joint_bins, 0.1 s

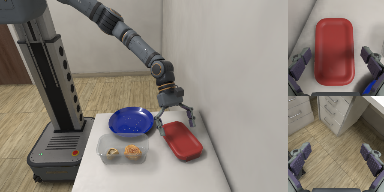R joints -28 52 110 79 -31 125, 453 -276 87, 62 47 -63, 70 -70 16, 106. L joints 7 54 45 81 -33 -32, 486 709 41, 62 21 -75, 34 -94 2, 106. Torso joints 710. Camera 947 600 509, -83 -1 -56, 1 100 -3

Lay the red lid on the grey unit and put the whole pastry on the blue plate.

128 128 128 128 128 128 255 133 128 139 109 108 151 159 128
